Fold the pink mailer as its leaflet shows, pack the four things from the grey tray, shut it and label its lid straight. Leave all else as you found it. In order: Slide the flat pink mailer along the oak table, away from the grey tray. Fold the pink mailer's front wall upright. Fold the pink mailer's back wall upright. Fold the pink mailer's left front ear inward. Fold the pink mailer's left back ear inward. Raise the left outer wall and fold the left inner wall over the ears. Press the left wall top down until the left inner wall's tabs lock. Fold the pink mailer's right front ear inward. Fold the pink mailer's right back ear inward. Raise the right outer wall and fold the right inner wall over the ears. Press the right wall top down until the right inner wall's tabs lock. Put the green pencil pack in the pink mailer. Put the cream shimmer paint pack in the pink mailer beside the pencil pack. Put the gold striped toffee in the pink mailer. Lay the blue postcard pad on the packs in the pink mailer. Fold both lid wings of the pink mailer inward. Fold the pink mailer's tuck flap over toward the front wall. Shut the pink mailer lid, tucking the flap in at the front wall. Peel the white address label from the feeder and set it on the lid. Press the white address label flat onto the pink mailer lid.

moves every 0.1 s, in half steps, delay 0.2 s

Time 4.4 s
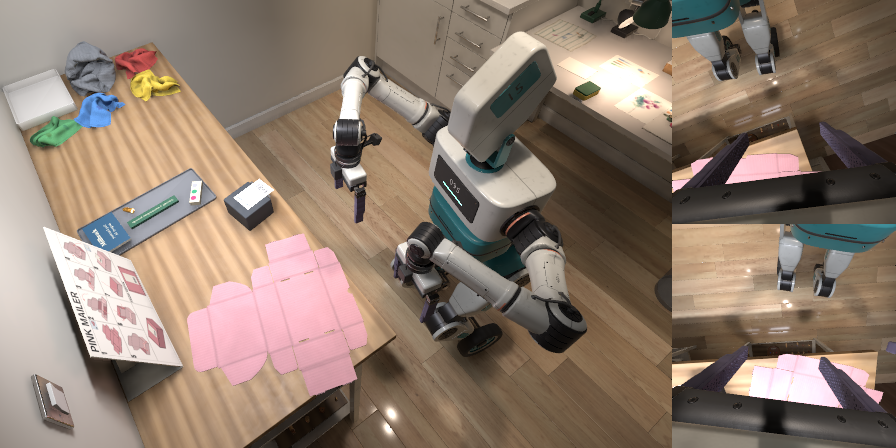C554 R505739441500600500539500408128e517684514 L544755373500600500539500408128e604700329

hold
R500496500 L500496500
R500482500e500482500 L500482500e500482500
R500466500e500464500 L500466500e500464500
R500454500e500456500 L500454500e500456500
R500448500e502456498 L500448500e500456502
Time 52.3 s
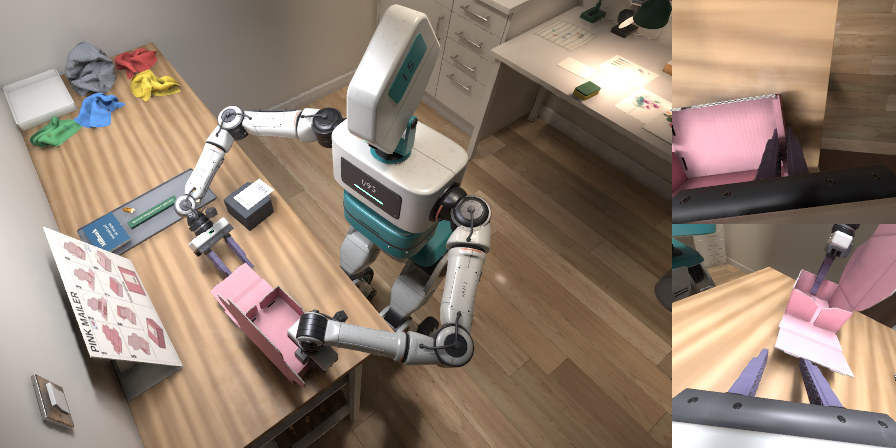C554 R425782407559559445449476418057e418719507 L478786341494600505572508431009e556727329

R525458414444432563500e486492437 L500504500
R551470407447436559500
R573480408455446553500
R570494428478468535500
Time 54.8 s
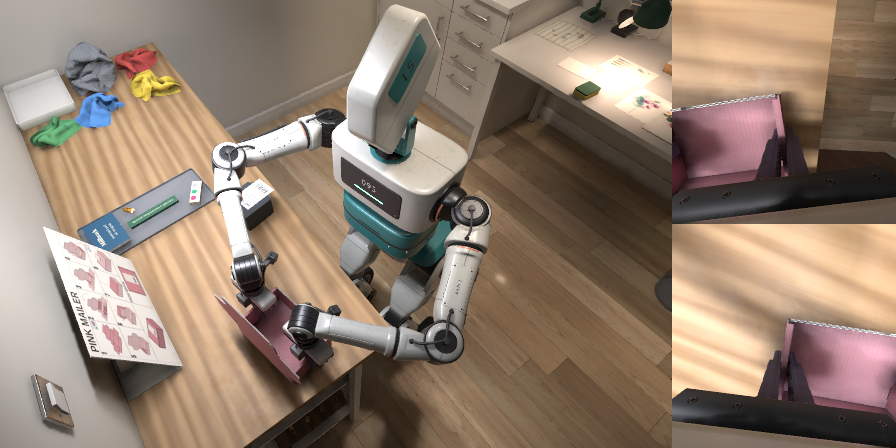C554 R440785378495600505572507431012e427700446 L478786342500600500572500431009e552725330

hold
hold
hold
L500502500500500500517
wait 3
L498496498
L498468500
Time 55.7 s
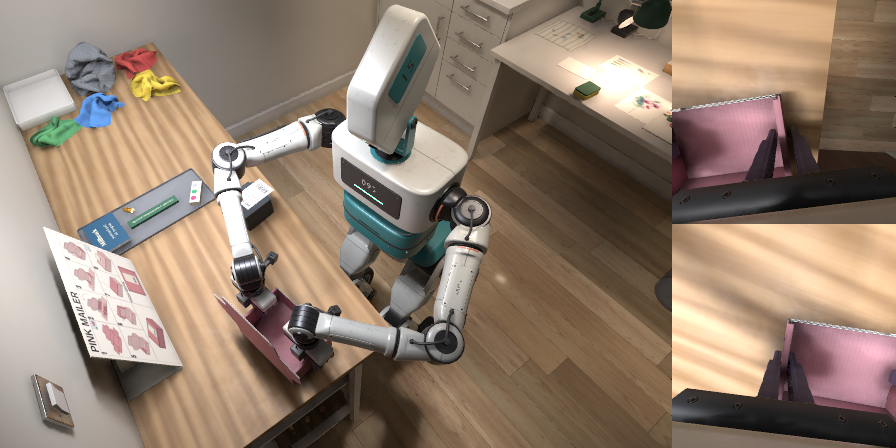C554 R440785378495600505572507431012e427700446 L478786342500600500572500431026e552726330

L498432502
L501410518502498500500
L502404538504494500500e492432494
L503430552516472505500e511440489
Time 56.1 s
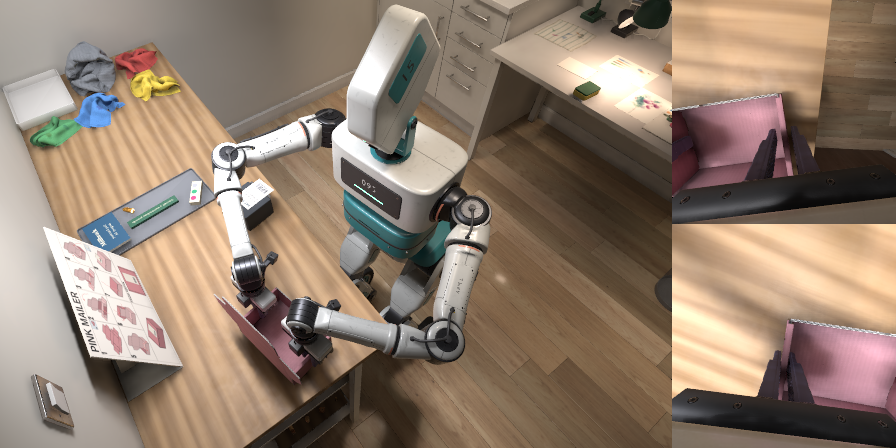C554 R440785378495600505572507431012e427700446 L478776342499600500573500431026e552722330

L503466556531444512474e537484486
L501490556539428516500e557518483
L495494558541422516500e559534486
L485496557543424515500e556538491
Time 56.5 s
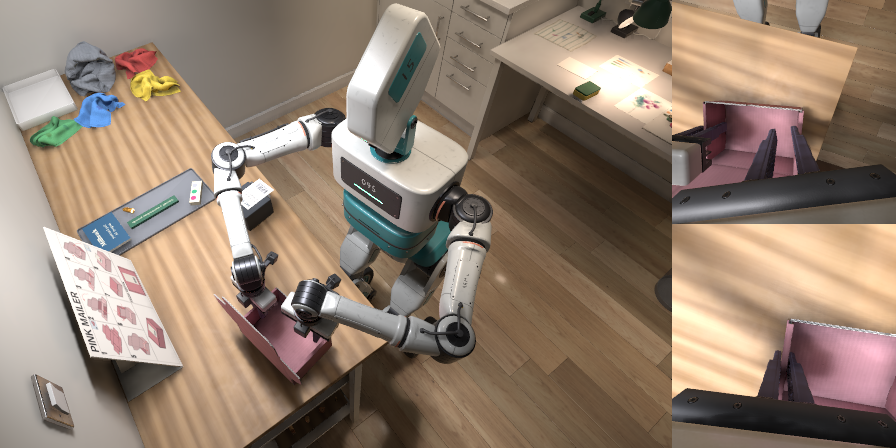C554 R440785378495600505572507431012e427700445 L478763353491599514588514456026e554713328

L475496552543424515500
L467498546541424516500
L458498541541424518500
L454500537541424518500
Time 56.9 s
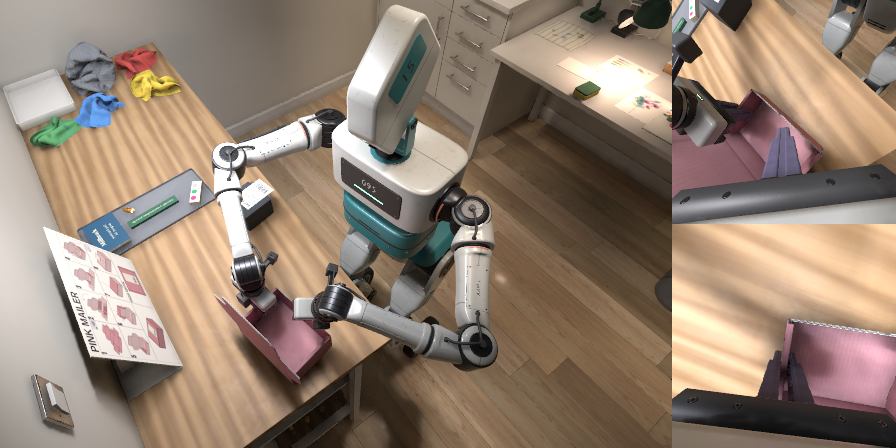C554 R440785378495600505572507431012e427700446 L475762366466589530594530518000e567720325

L454500535541424516500
L452502533541424516500
L450504533541424516500
L450506533541424516500
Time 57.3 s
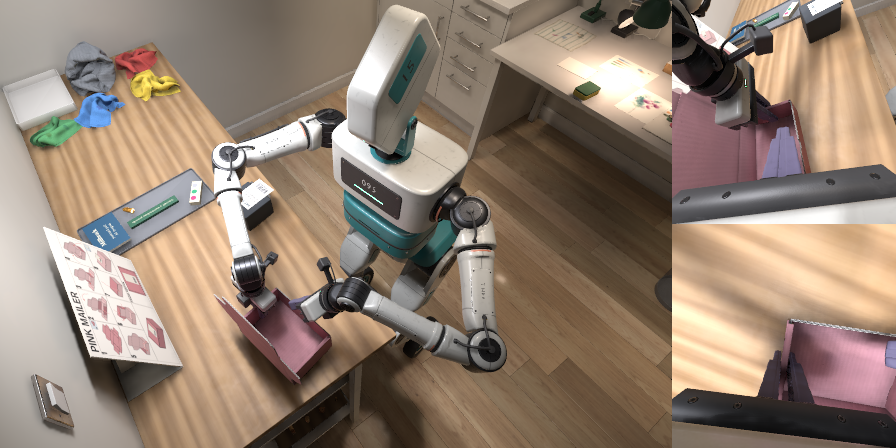C554 R440785378495600505572507431012e427700446 L465762374438574527563526573000e574728326

L448508529539424518500
L445510525529442514500
L443514523517468509500
L461522514506486504500
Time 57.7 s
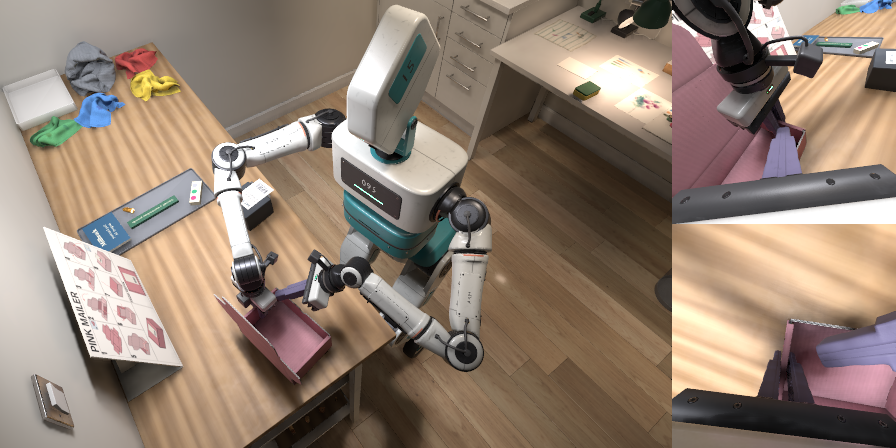C554 R440785378495600505572507431012e427700446 L453763381420560507512505599000e567742332

L484528505
L500528498
L506528498500500500500
L508530498
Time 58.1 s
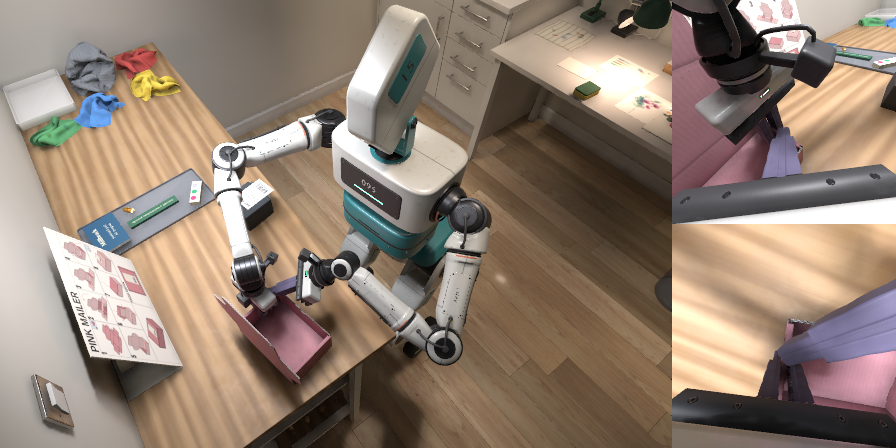C554 R440785378495600505572507431012e427700446 L447768384418557501502500600000e559751339

L510540497
L508540498
hold
L506538496
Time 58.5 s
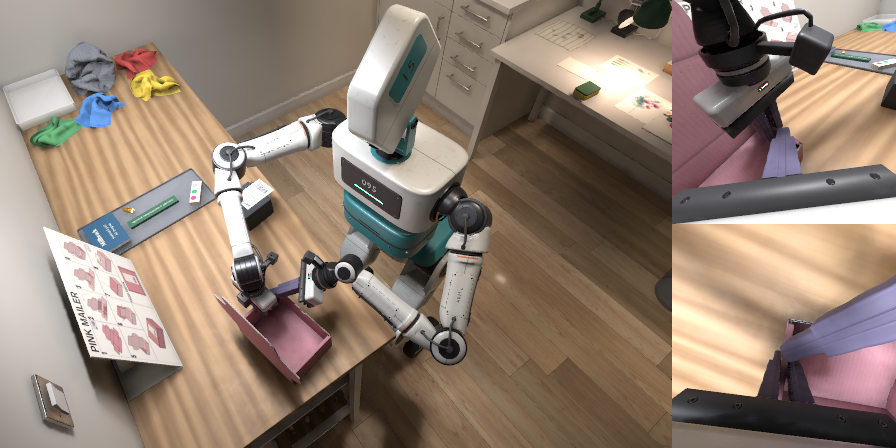C554 R440786378495600504572507431012e427700446 L447769384416554502502500600000e562753340

hold
hold
R498502498500500500500
hold
hold
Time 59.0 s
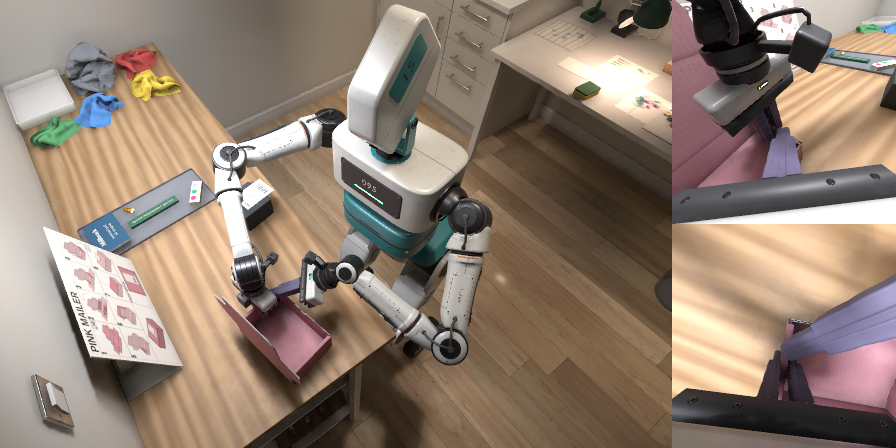C554 R440786378495600504572506431012e427700445 L447769384415553502502500600000e563754340

hold
R498502498500500500500
hold
hold
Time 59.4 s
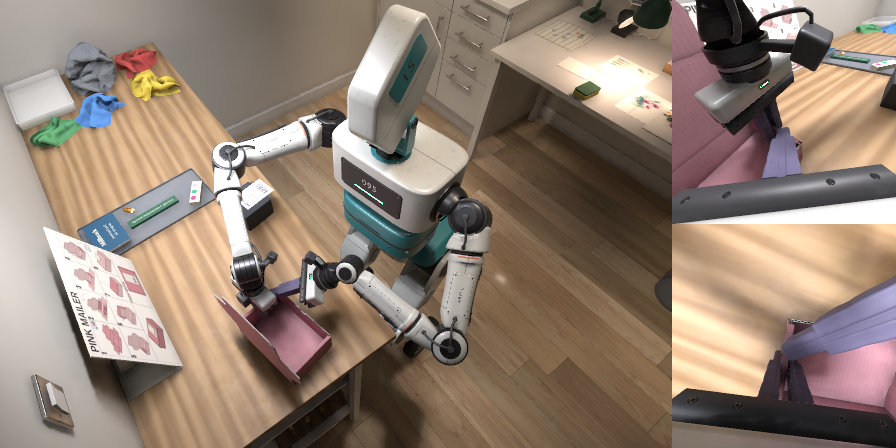C554 R440786378496600503572505431011e426701446 L447769384415553502502500600000e563754340

hold
R498502498502500502516 L527496486
R498494500504500504500 L551454475499500486500
R492456506511502509500 L572432460493510480500
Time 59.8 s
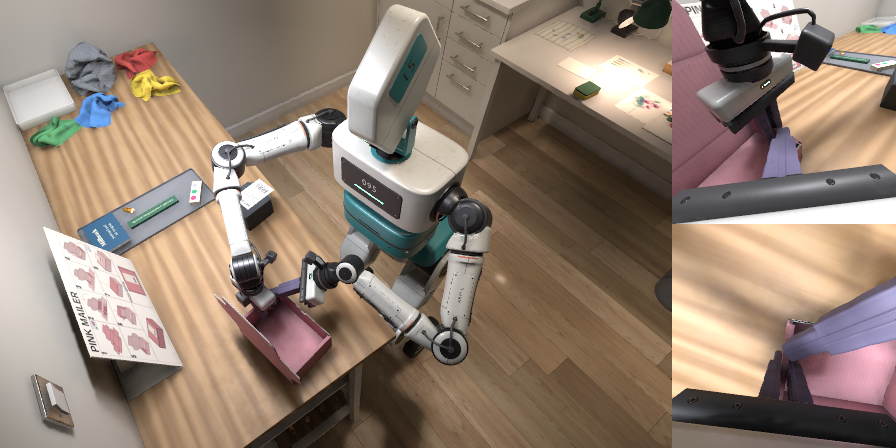C554 R441786377498600502572503431010e426701447 L448769384416553502502500600000e563754340

R498414508 L583434447488520471530
R495388516 L588452433484526463500
R486390535500506500500 L588466425484530459500
R468430572500538498500 L585472417484532459500
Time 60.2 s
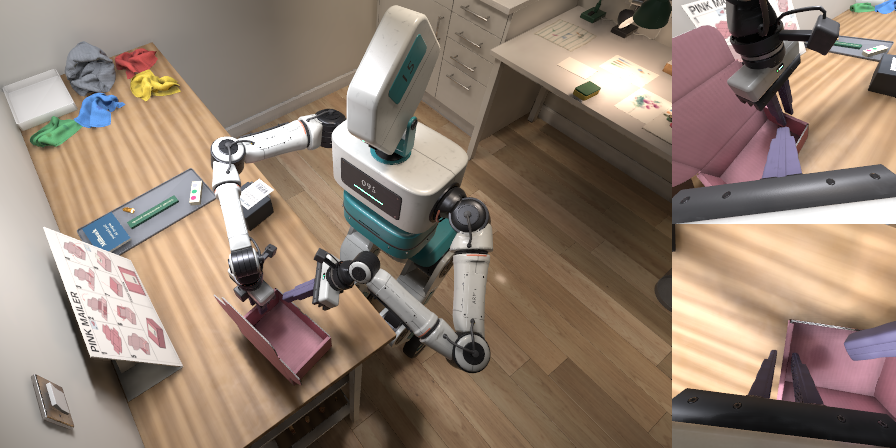C554 R440773379494600506572508431026e427696446 L464757374426567505511505599000e570740331

R450476605500574496528e464478604 L583474413484532459500
R433500616498592494500 L581478413483532457500
R420506611498596494500 L579478411484532459500
R408508600500596494500 L568480404482532459500
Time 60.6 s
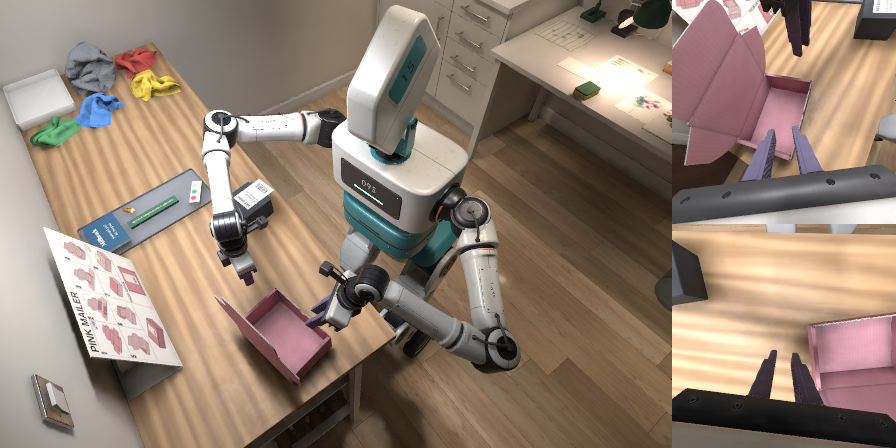C554 R431760396498600506542506409026e422687462 L482751356451587510536509593030e579724325

R399508588500596496500 L550484395482532459500e468448496
R395510586500596496500e495508546 L517490389484532459500e446424499
R393510586498596496500e503516578 L489494384484530461500e426410508
R393508584496596498500e505522578 L473494381486520473500e429420516
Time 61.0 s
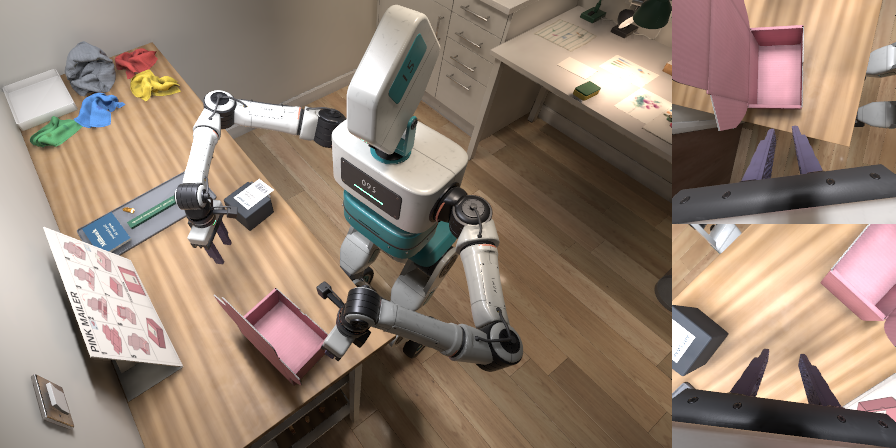C554 R410762417505600503470504405054e417690487 L495748335482598507559505581030e577714324

R393508586496596500500e508518566 L470494392491510486500e437452516
R395508582496594502500 L482496429496504494500
R395508582496594504500
R395508586498596504500
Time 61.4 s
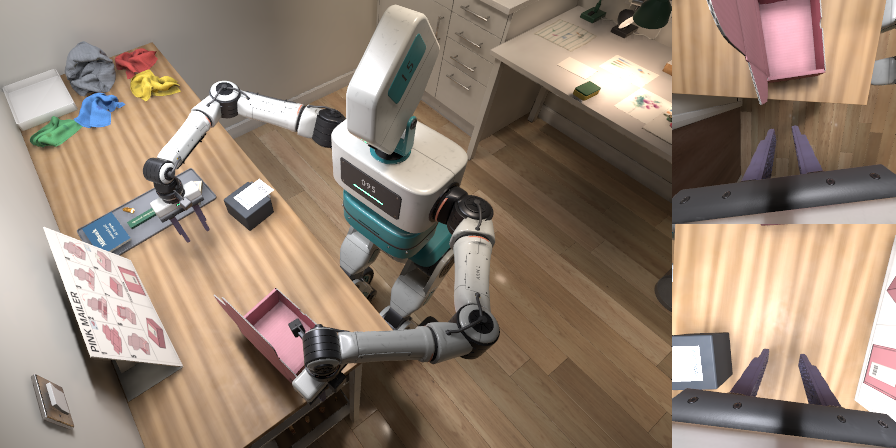C554 R387763435507600495414504449054e418694503 L489747311500600501569499573030e562699326

R393508586498596504500 L500498500
R393508582496594506500
R393508582496594506500e498502496
R395512582496590504500e493502478
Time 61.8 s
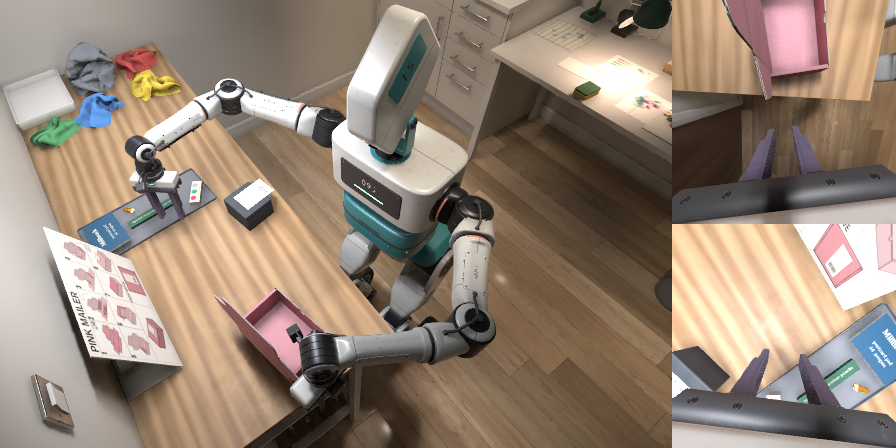C554 R363765454500599490402502520054e420697510 L489747310500600500569499572030e560698326

R400520576498580504500e488510459
R425548556500550504500
R454564533
R479546511
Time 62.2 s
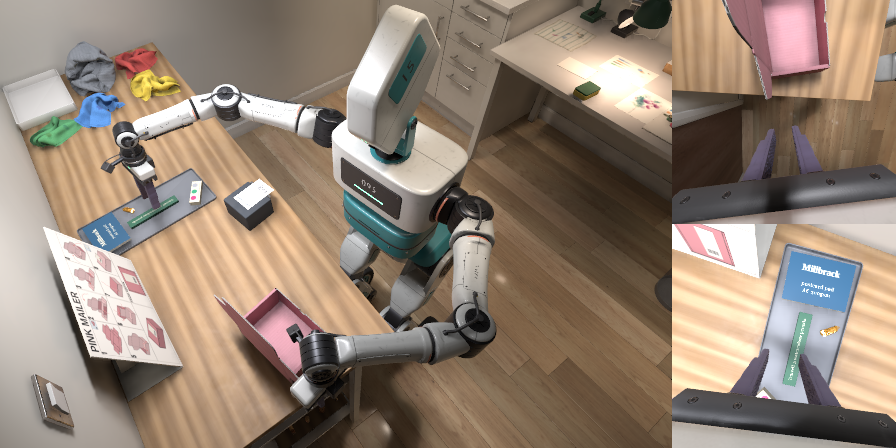C554 R341769471491599490433501574054e418699506 L489747310500600500569500572030e560698326

R492516500
hold
hold
hold
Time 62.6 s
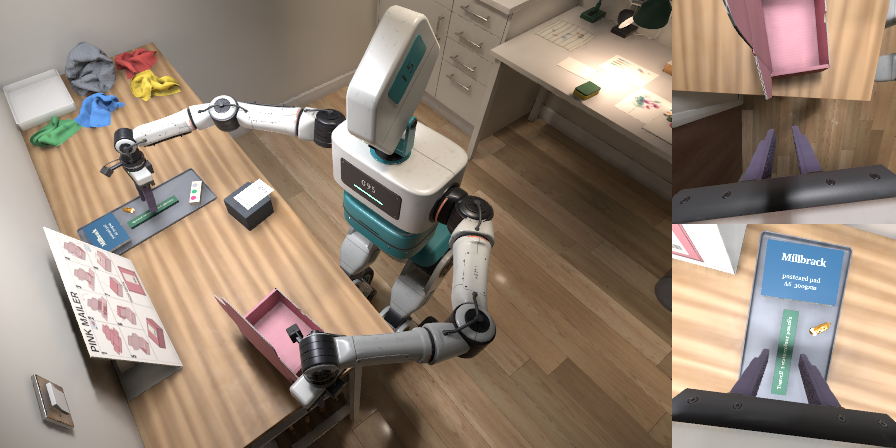C554 R337777474490599491435500576054e416704500 L489747310500600500569500572030e560698326

hold
R498526502500502500500
R496552504
R496552502
R498536500
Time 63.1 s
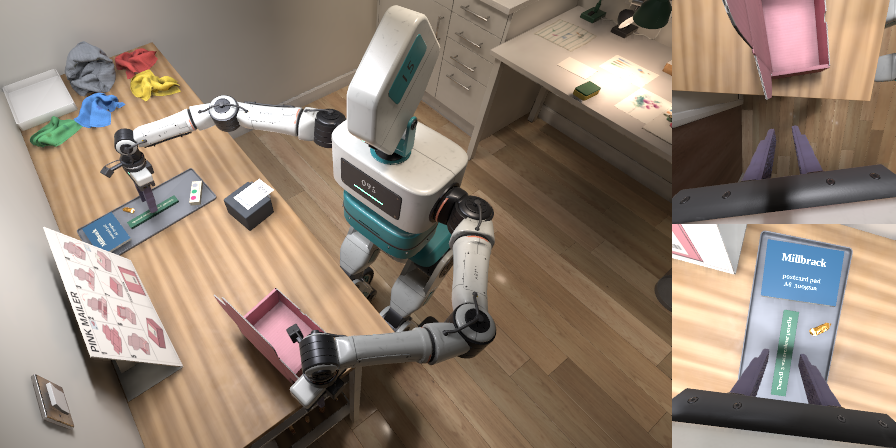C554 R337779474490599491435500576054e416705500 L489747310500600500569500572030e560698326

R500518500
hold
hold
R500500500500500500474
